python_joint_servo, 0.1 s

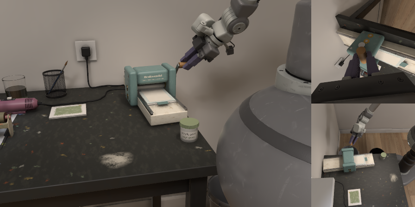R joints 23 66 19 84 -112 -27 -5, 677 21 147, 47 55 -69, -79 -8 -61, 21. Torso joints 216. Camera -283 313 379, 92 -17 -36, -19 -98 -1
arm.servo_j([0.406, 1.154, 0.334, 1.470, -1.963, -0.472, -0.088])
arm.gripper.move(0.021)
torso.move(0.216)

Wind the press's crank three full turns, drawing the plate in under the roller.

arm.servo_j([0.294, 1.199, 0.227, 1.254, -2.039, -0.569, 0.118])
arm.gripper.move(0.019)
